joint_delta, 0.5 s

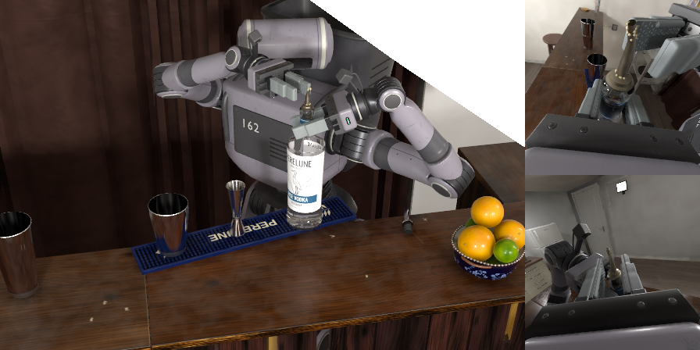R joints 119 -9 -66 71 -97 29 28, 364 274 361, 23 97 0, 97 -23 -1, 28. L joints 111 79 -53 107 -56 72 -1, 380 286 283, 63 -70 -35, -74 -67 1, 34. Torso joints 367. Camera 1550 1139 1061, -66 -54 -53, -63 78 -1

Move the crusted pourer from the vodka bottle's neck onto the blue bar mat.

R501466501456511495474501 L503498502498500504502490
